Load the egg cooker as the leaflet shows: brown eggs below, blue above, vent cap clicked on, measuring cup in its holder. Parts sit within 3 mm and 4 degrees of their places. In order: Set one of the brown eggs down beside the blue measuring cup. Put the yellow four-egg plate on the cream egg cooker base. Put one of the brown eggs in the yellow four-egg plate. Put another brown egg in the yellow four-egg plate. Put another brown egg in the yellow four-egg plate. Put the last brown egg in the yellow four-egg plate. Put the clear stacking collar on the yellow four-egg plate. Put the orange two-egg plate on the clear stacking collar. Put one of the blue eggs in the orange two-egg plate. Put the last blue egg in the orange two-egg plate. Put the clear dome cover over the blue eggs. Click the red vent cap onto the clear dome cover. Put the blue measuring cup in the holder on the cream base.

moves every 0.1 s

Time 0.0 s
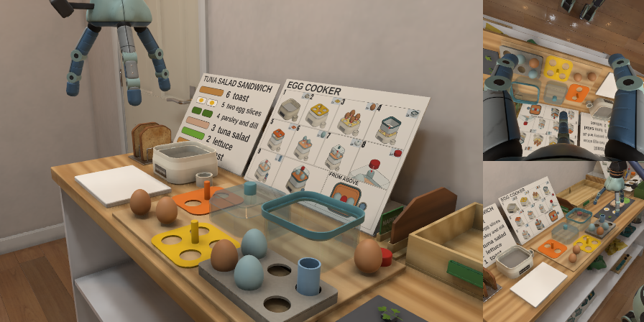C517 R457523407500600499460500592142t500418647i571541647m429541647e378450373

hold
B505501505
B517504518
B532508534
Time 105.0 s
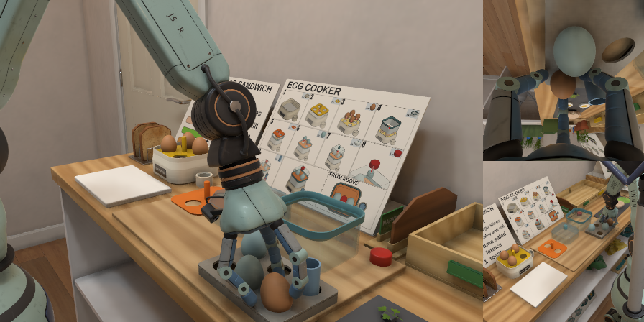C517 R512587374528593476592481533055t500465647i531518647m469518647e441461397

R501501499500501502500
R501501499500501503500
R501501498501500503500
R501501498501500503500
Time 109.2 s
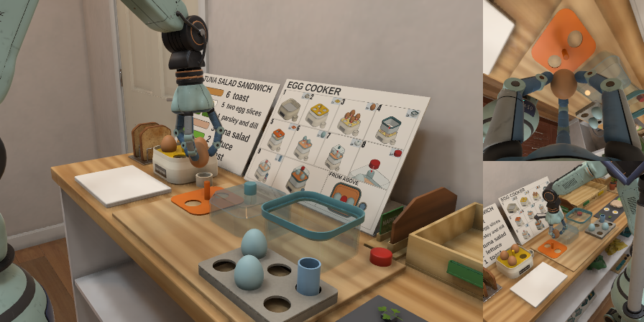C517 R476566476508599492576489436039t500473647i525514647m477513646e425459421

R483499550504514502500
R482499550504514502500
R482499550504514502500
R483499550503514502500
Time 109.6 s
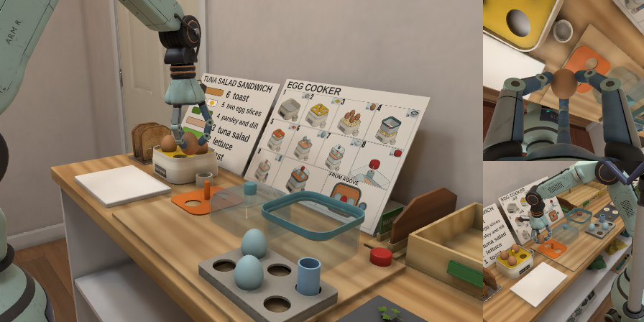C517 R468566498504600495560493420039t500473647i525514647m478514646e426464432

R483500550503514502500i487492495m509494496
R482500550503513502500
R485504542503513501500
R489513531503512501500
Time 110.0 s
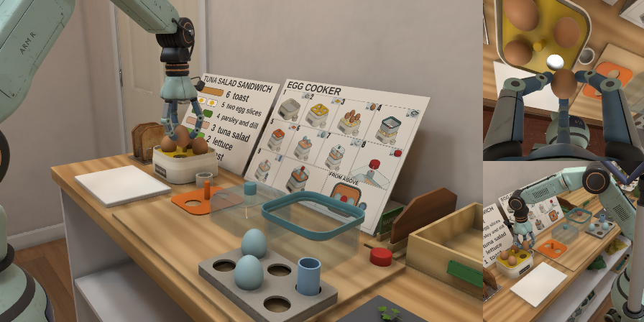C517 R461567518502600498543497410039t500473647i525514647m478514646e427472444

R493519519503510502500
R498519507502507501500
R500513501502504500500
R500506499
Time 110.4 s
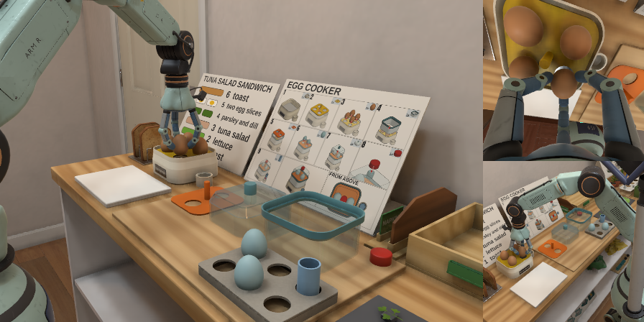C517 R460574521500600500534500406039t500473647i525514647m478514646e428476448

hold
hold
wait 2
R500503500500500501500
R500507500501500501500
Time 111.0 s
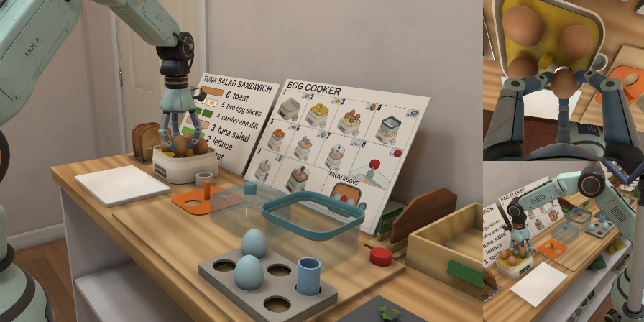C517 R460575521500600501534501406039t500473647i525514647m478514646e428476448

R500508500m509493496
R500507500t500507497i490494496m507495497
Rt500502499i497498499m502498499
Rt500499500i501500500m499501500
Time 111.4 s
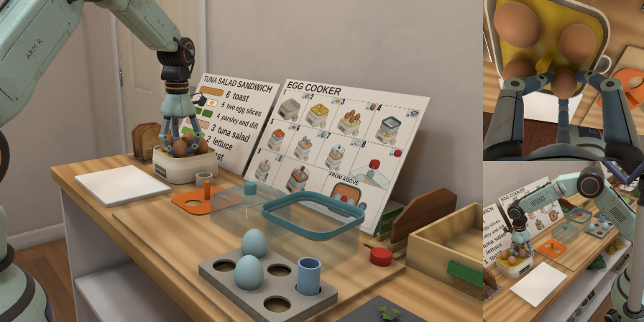C517 R460577521499600501534501406040t500473647i525515647m477513646e429477449

R500500500t500497500i503501500m498502500
Rt500495500i505502500m496503500
hold
Ri502501500
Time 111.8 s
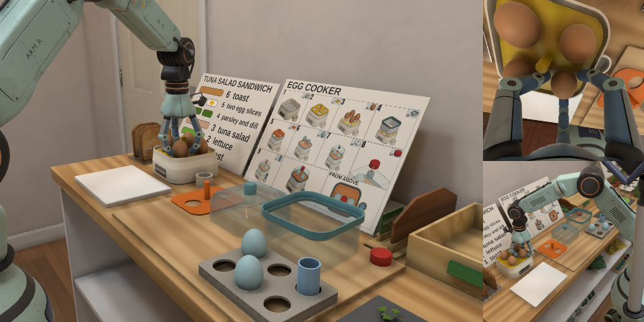C517 R460577521499600501534502406049t500468647i529517647m473516646e429477449

hold
Ri499500499m499500500
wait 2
R500492500
R500484499
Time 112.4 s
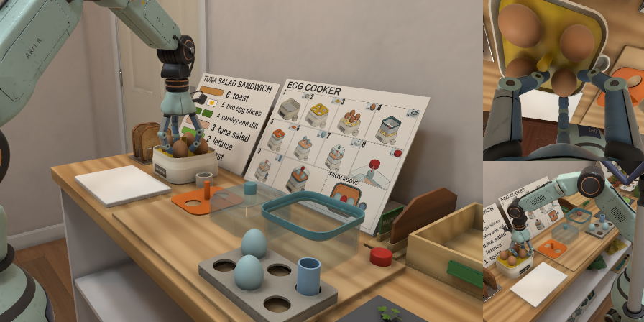C517 R460575521499600502534502406050t500467647i529517646m472516646e428476449

R503475495
R508471490500501500500t500494500i505503500m494503500
R517480478t500482500i515509500m484509500
R526492466499501500500t500472500i525514500m475514500
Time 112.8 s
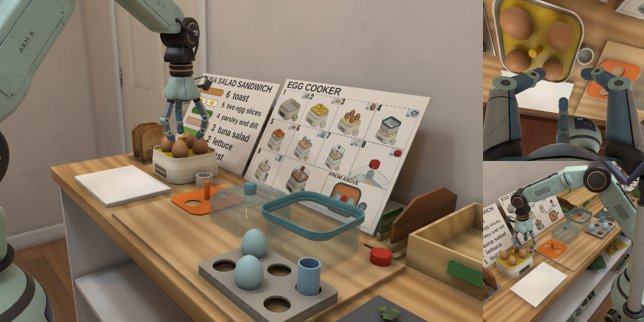C517 R465566514499600502533502406072t500455647i538522647m462522647e428472443

R532499459499502500500t500465500i531518500m469518500
R533500457t500471500i529516499m471517499
R533501457500502500500
R532502458499502500500t500493500
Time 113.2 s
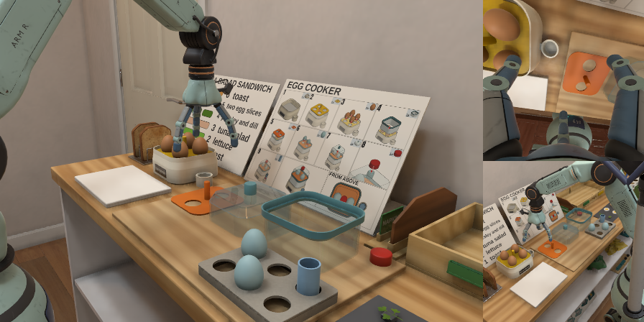C517 R479566495499600502530502405142t500421647i570540646m430540646e432467433

R534503457499502499500t500495499i502502500m498501500
R533503458499502499500t500496499
R533503458499502500500t500499499
R533503458
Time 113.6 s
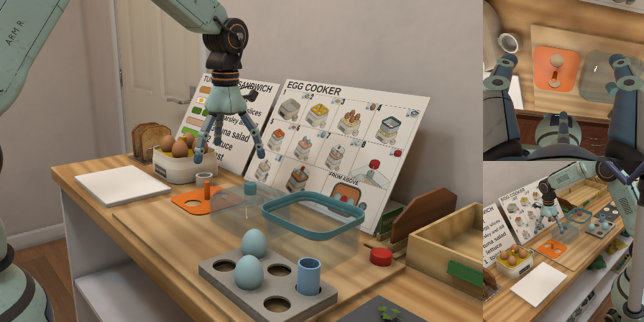C517 R494567477499600501528501404142t500418646i571541647m429541647e436465426

R533503458499502499500
R533503458499502499500
R532504458
R532504458499502500500
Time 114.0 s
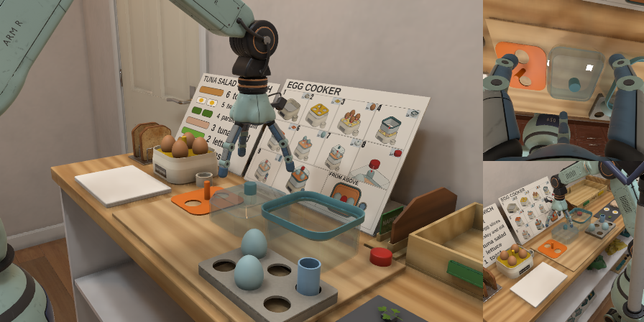C517 R508569458499600501526501403142t500418646i571541647m429541647e441466420

R533503458
R533503458499502499500
R533504457499502499500
R532504458500502499500
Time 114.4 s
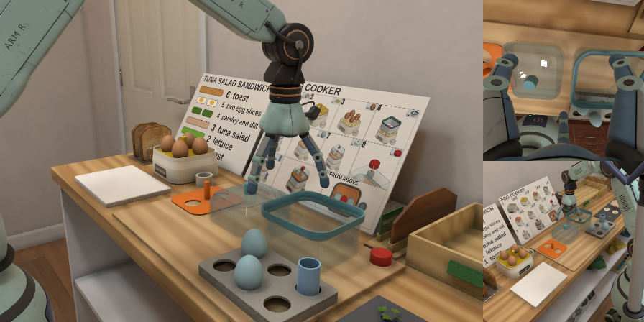C517 R523570440499600501523501403142t500418646i571541647m429541647e449469415

R531504459
R529504462499502499500
R522504472
R513503483
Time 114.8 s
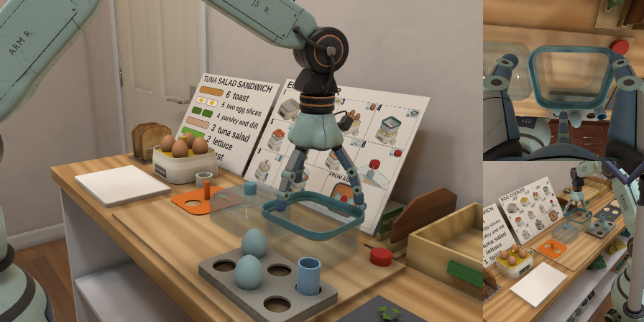C517 R534572425500600500521500402142t500418646i571541647m429541647e456473409

R506501493
R501500498
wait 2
Rt500499500
Rt500495498i504502498m496502498
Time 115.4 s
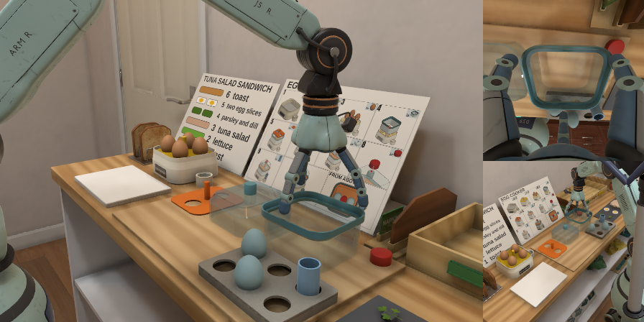C517 R534572424500600500521500402142t500418646i571541647m429541647e457474409

Rt500486493i513507493m488507493
Rt500479485i520511486m480512486
Rt500478483i520511484m480512484
Rm486508488
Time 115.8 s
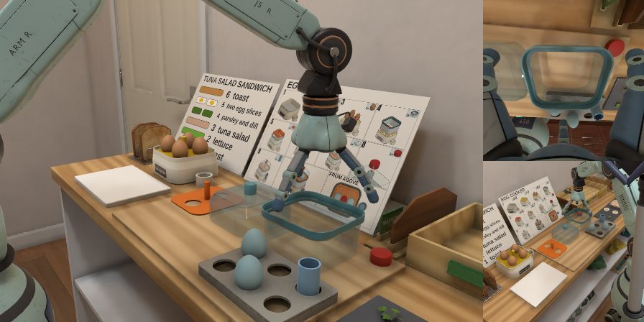C517 R534572424500600500521500402142t500397632i588551635m411551635e457473409

Rt500494494i507504493
hold
hold
R501503498500501500500t500505504i495497503m505497503
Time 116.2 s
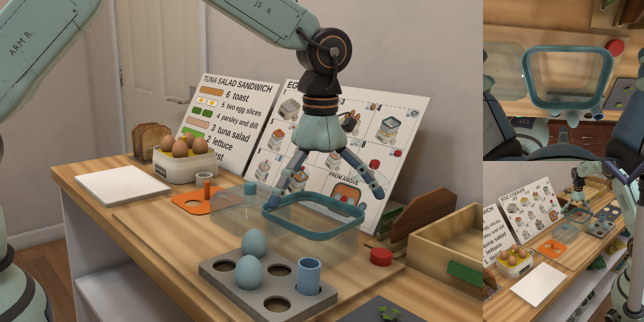C517 R534572424500600500520500402142t500392627i593554630m405555629e457473409

R501507497t500506505
R500514497500501500500i495497503m505497503
R500518497t500504504i497499502m504498503
R500515498t500501501i497498502m503498502
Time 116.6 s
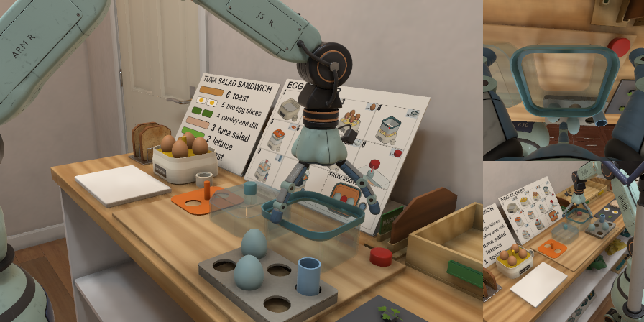C517 R535578423500600500519500402142t500399633i587550634m412551634e459475409

R501510500t500505503i491495506m508495506
R500505500t500502501i497498502m502499502
Ri502501498m499501499
Rt500499500
